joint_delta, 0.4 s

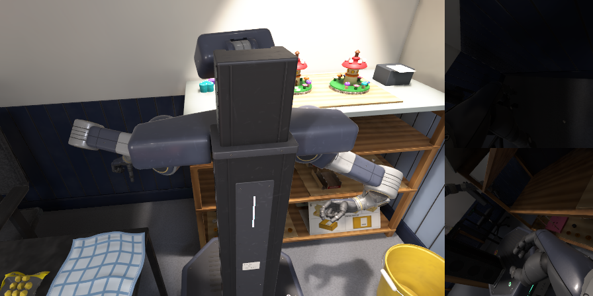R joints 100 61 -130 42 135 -108 -61, 116 -386 466, -63 75 -18, 77 59 -22, 24, tips 15 27 124, 24 66 126, 6 66 126, -10 40 66, -21 39 59. L joints 63 91 -131 82 44 -56 98, 477 521 498, -11 18 -98, -63 -78 -8, 72, tips 15 12 123, 15 -105 124, 6 -44 75, -10 -40 66, -22 -39 60. Torso joints 254. Base. Camera -554 92 1303, 83 -6 -55, -9 -100 -3

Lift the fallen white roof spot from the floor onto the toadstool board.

R500500500499500499499499t500500500i500500500m500499500r500500500l499500500 L500501500502499499501499t500500500i500500500m501501500r500500500l501500500 B515510500
